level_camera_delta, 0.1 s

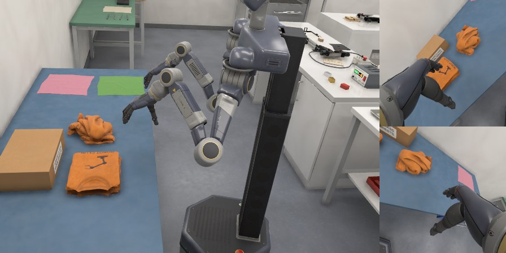R -106 733 1564, 0 100 1, -99 0 14, 96, tips 15 -12 123, 21 106 124, 4 106 125, -13 107 122, -28 104 102. L -140 700 1178, 0 100 1, 99 0 -14, 96, tips 15 12 123, 21 -106 124, 4 -106 125, -13 -107 122, -28 -104 102. Base. Camera 1727, 4 52 85, 100 -7 0

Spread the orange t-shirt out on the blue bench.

R499501503499500500500 L499500503499500500500 B522477522
